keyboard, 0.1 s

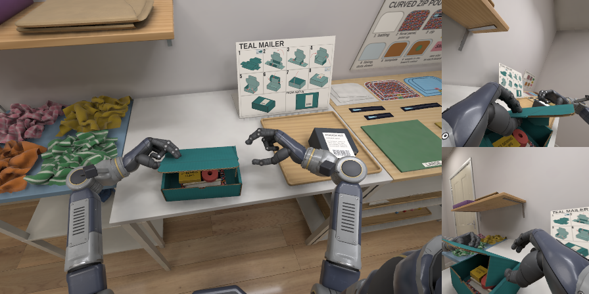R 95 446 376, -86 51 7, -25 -52 81, 43, tips 15 18 124, 23 76 126, 7 76 125, -10 40 67, -21 39 60. L -129 455 362, 96 28 -6, -19 45 -87, 5, tips 12 -31 124, 22 -48 123, 7 -56 127, -10 -43 56, -22 -42 51. Base. Head -7 49. Camera 1411, 0 75 66, 100 0 0

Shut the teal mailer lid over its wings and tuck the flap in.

R> a4 r8 s6 k1 q1 l4 x16 thumb 0 6 0 index 0 -6 0 middle 0 -6 0 L> x5 thumb 1 0 0
